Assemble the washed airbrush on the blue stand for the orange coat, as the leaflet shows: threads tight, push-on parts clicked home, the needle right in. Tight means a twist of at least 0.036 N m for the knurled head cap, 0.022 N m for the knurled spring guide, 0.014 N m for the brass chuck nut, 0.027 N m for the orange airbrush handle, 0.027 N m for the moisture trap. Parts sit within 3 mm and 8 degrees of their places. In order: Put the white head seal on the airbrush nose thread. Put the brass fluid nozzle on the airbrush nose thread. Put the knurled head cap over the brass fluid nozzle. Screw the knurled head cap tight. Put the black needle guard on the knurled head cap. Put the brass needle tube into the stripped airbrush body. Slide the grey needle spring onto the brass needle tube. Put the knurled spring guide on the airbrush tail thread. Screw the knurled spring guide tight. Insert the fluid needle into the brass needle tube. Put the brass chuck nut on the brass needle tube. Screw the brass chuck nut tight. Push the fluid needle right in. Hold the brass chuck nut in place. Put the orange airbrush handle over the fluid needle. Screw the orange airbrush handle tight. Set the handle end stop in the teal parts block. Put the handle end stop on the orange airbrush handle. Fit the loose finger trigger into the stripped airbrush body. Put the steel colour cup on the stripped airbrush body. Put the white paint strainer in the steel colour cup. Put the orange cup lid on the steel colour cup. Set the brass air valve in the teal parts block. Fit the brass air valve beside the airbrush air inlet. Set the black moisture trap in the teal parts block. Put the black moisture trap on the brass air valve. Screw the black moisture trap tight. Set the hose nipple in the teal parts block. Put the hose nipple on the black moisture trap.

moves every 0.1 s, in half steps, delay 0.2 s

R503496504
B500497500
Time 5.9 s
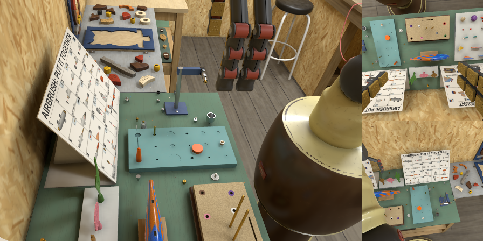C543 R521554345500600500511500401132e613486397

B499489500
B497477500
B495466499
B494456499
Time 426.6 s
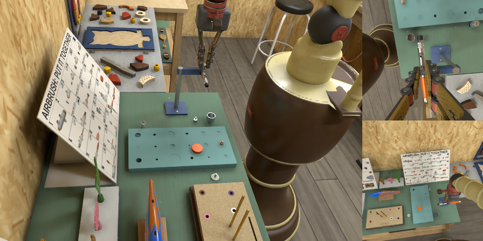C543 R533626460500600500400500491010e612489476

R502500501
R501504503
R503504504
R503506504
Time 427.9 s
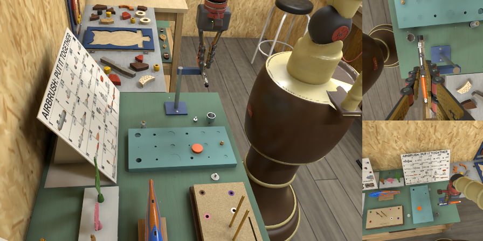C543 R533626460500600499400500491010e612490476

hold
hold
R500502504
R502504505
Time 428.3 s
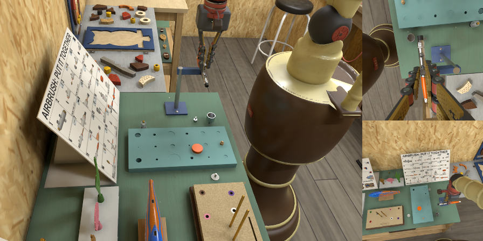C543 R533626460500600500400500491010e611490476

R503504508
R504502506
R506502507502500501500
R506504505
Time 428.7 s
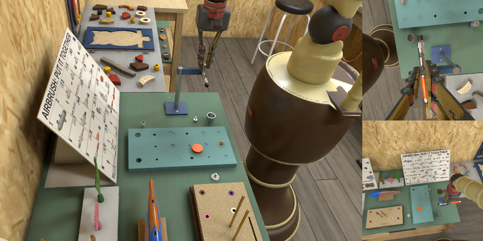C543 R533626460500600499400500491010e611490476

R508504506
R509504504
R509504500
R508504497
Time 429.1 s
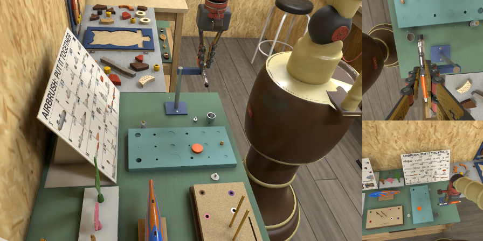C543 R533626460499600500400499491009e612489476

hold
R504504495
R502504496
R499504497
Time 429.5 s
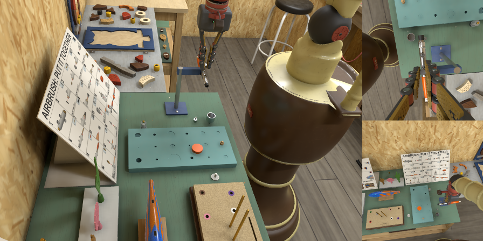C543 R533626460499600500400499491009e612489476

R498504499
R496504500
R493504501
R490504502
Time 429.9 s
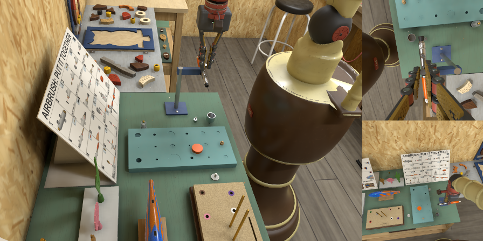C543 R533626459500600501400501491009e611490476

R500502504
R503498504
R505500503
R504500502500500500500
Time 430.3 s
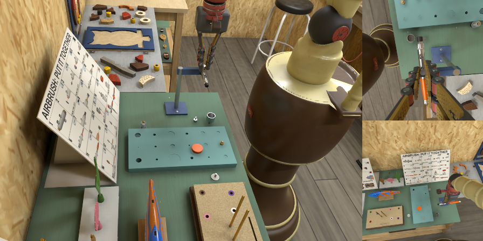C543 R533627459501600500400501491009e610490475

R503502504499500497500
R503502504
R504504502
R503504504
